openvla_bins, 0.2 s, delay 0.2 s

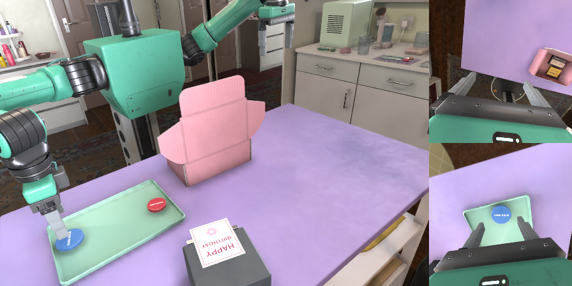R -324 161 587, 10 86 49, -51 -38 77, 75. L 192 -297 875, 9 86 50, -77 38 -52, 110. Base. Camera 1276, -8 -87 -49

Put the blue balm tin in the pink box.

129 141 136 128 128 128 174 128 128 128 128 128 128 255 128 128 128
